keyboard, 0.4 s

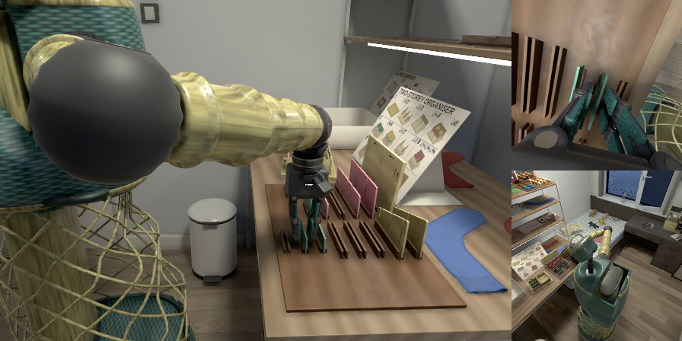R 110 414 702, 1 100 -1, -100 1 -4, 22. Base. Camera 460, 0 37 93, 100 -1 0

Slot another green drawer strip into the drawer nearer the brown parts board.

> x22
